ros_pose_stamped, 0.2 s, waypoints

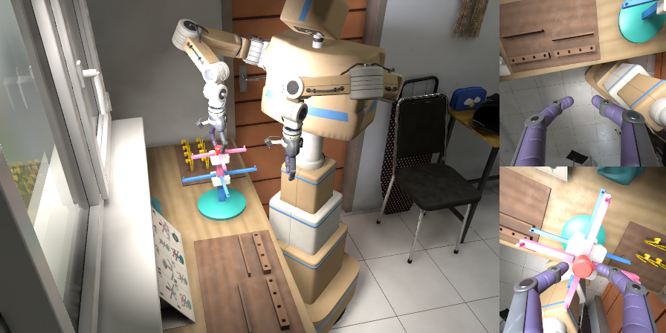R 315 -240 297, 1 0 -100, -34 -94 -1, 42, tips 0 -30 146, 0 29 146. L 356 119 350, 0 -1 -100, -72 -69 0, 27, tips 0 22 146, 0 -22 147. Base. Camera 1355 735 1177, -65 -51 -57, -62 79 -1
right_pose: {position: {x: 0.3146, y: -0.2400, z: 0.2968}, orientation: {x: -0.985, y: 0.175, z: -0.003, w: 0.003}}
right_gripper: {position: 0.0420}
right_thumb: {thumb_x: 0.0000, thumb_y: -0.0298, thumb_z: 0.1458}
right_index: {index_x: 0.0000, index_y: 0.0288, index_z: 0.1461}
left_pose: {position: {x: 0.3560, y: 0.1193, z: 0.3495}, orientation: {x: 0.921, y: -0.391, z: 0.003, w: 0.002}}
left_gripper: {position: 0.0272}
left_thumb: {thumb_x: 0.0000, thumb_y: 0.0218, thumb_z: 0.1460}
left_index: {index_x: 0.0000, index_y: -0.0220, index_z: 0.1470}
base: {forward: 0.0000, left: 0.0000, turn_left: 0.000}

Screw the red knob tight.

right_pose: {position: {x: 0.3145, y: -0.2392, z: 0.2975}, orientation: {x: -0.985, y: 0.171, z: -0.003, w: 0.001}}
right_gripper: {position: 0.0404}
right_thumb: {thumb_x: 0.0000, thumb_y: -0.0278, thumb_z: 0.1458}
right_index: {index_x: 0.0000, index_y: 0.0269, index_z: 0.1461}
left_pose: {position: {x: 0.3562, y: 0.1192, z: 0.3495}, orientation: {x: 0.918, y: -0.397, z: 0.001, w: 0.000}}
left_gripper: {position: 0.0276}
left_thumb: {thumb_x: 0.0000, thumb_y: 0.0223, thumb_z: 0.1457}
left_index: {index_x: 0.0000, index_y: -0.0214, index_z: 0.1461}
base: {forward: -0.0001, left: 0.0000, turn_left: 0.001}
